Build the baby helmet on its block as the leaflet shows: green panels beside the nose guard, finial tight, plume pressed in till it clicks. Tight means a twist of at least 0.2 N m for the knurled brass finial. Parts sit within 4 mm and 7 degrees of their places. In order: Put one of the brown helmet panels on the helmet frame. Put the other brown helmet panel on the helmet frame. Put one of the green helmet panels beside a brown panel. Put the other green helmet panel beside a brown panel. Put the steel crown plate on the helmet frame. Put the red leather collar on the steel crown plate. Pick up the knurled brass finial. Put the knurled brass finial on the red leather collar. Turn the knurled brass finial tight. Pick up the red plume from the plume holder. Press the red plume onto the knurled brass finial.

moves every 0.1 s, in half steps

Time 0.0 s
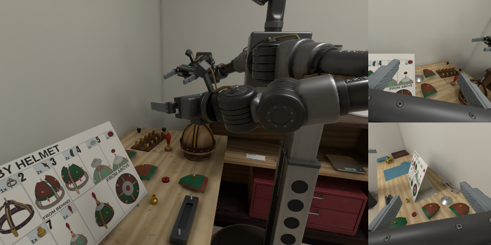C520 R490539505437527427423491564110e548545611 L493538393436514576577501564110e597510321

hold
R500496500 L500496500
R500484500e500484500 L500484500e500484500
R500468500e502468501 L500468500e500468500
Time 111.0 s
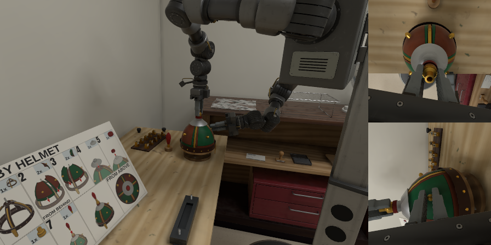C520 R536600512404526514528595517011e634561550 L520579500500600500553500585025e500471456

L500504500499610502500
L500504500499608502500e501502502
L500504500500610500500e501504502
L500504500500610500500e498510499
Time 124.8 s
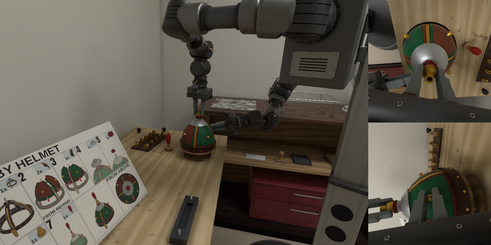C520 R536600512404526514528594517011e634560551 L520580500500600500421500561025e497481452

L500504500499616502500
L500504500500616500500e512474514
L500504500500616500500
L500504500500614500500
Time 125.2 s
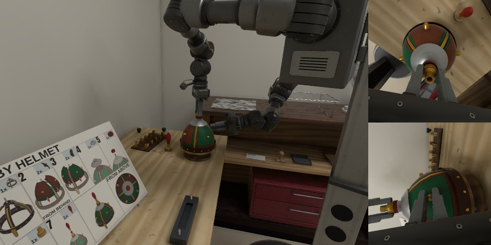C520 R536600512404525514528595517011e634560550 L520580500500600500489500599025e499475455

L500504500499616502500
L500504500499618502500
L500504500500616500500e506490506
L500504500500616500500e503496503
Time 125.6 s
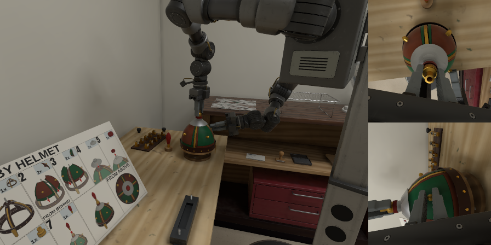C520 R536600512404526514528595517011e634560550 L520580500500600500566500575025e500471456

L500504500500614500500e500504500
L500504500500616500500e500502500
L500504500499618502500e501506502
L500504500499616502500e501502502
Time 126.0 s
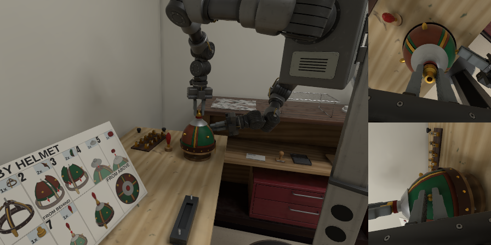C520 R536600512404526514528594517011e634560551 L520580500500600500600500503025e501471456

L500504500500616500500e501506502
L500504500500614500500e501504502
L500502500499614502500e501506502
L500502500499616502500
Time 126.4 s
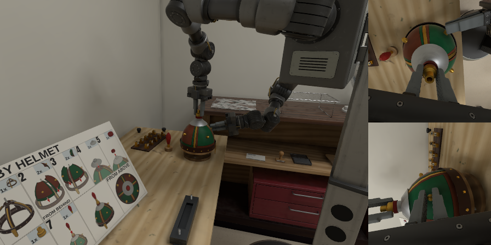C520 R536600512404526514528595517011e634560550 L520580500500600500571500430025e501471456

L500502500500616500500e500504500
L502502501498610499500
L501502498500572500500
L500502500500530500500
